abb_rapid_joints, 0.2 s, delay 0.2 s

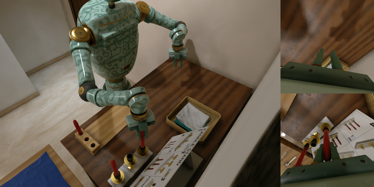R joints 67 32 -32 72 90 -134 93, 620 -357 209, 18 -9 -98, 49 87 1, 20. L joints 60 46 -55 124 109 -132 50, 438 206 179, 19 1 -98, 87 46 18, 24. Torso joints 312. Base. Camera 897 -651 897, -48 50 -72, 74 67 -2
T_ROB_R: MoveAbsJ [67.0,32.1,-32.2,71.9,90.1,-133.8,92.9], vmax, fine, tool0;
T_ROB_R: g_MoveTo 20.1;
T_ROB_L: MoveAbsJ [60.2,45.8,-54.9,124.5,108.8,-131.8,50.1], vmax, fine, tool0;
T_ROB_L: g_MoveTo 24.3;
Set_torso [311.9];
Set_base [0.0,0.0,0.0];

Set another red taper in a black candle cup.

T_ROB_R: MoveAbsJ [66.4,32.2,-32.1,72.1,89.6,-133.2,92.6], vmax, fine, tool0;
T_ROB_R: g_MoveTo 14.0;
